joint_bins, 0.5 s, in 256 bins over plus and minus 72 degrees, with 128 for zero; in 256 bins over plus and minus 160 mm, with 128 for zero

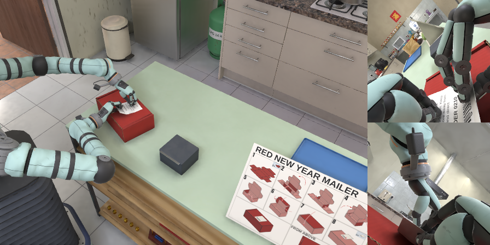R joints 63 40 -82 112 119 92 -95, 545 -32 109, 77 25 -59, 62 -4 79, 0, tips 14 34 105, 18 44 106, 4 48 105. L joints 72 27 -52 68 93 -56 -5, 611 -31 95, 10 -19 -98, -45 87 -21, 0, tips 12 -42 102, 18 -38 104, 5 -40 104. Torso joints 234. Base. Camera 129 -1052 1102, 43 56 -71, 80 -60 1

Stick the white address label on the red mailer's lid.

128 128 128 128 128 128 128 15 127 121 129 129 134 129 128 130 128 128 128 128 128 128 128 128 0 127 130 129 129 127 130 128 127 129 128 128 128 128
